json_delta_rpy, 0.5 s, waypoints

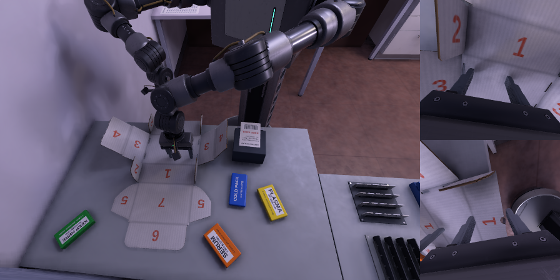R 472 -180 35, 17 10 -98, -84 -50 -20, 68. L 579 -31 26, 0 0 -100, 51 -86 0, 70. Base. Camera 829 312 701, -45 -35 -82, -56 83 -5

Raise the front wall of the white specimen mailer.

{"right": {"position": {"x": 9.1, "y": 6.2, "z": -21.2}, "rotation": {"roll": 0.0, "pitch": 0.0, "yaw": 0.1}}, "left": {"position": {"x": 0.8, "y": 0.7, "z": -21.7}}}
